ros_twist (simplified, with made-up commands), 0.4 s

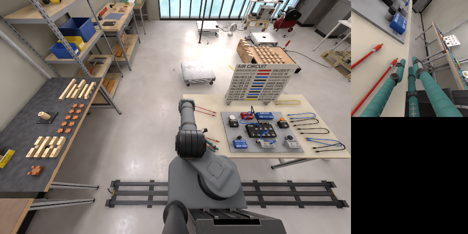R 299 -144 57, -34 -84 -44, -17 -40 90, 24. Base. Head 0 57. Camera 10 169 969, 54 0 -84, 0 -100 0

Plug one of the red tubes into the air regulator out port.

twist: {linear: {x: 0.042, y: -0.017, z: -0.039}, angular: {x: 0.12, y: -0.06, z: 0.00}}
gripper: {position: 0.024}
cmd_vel: {linear: {x: 0.000, y: 0.000}, angular: {z: 0.000}}
head: {pan: 0.00, tilt: 0.00}
